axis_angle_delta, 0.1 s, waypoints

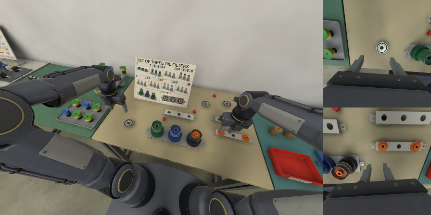R 386 -231 120, 0 0 -100, 10 -100 0, 34. L 354 350 151, 0 0 -100, 0 -100 0, 77. Base. Camera 46 20 621, 62 16 -77, 25 -97 0

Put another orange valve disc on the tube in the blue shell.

right position: 1.8 -6.8 -1.0; rotation: 0.17 -0.98 -0.06 0.5; gripper: 4.0
left position: 0.0 0.0 0.0; rotation: -0.46 -0.10 -0.88 0.1
base: 0.1 0.0 0.0
